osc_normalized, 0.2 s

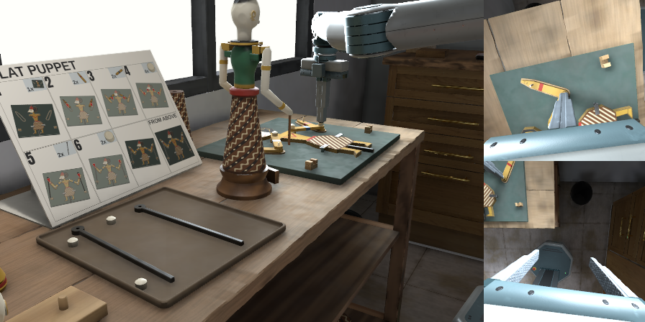R 416 -114 285, 0 0 -100, 0 -100 0, 128. L 682 225 57, 0 0 -100, -100 -7 0, 0. Base. Camera -35 1409 365, 62 -72 -31, -76 -65 0

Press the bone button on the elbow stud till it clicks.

[0.004, 0.001, -0.001, 0.000, 0.000, 0.000, -1.00, 0.002, 0.003, 0.018, 0.003, 0.006, -0.012, 0.62, 0.000, 0.000, 0.000]
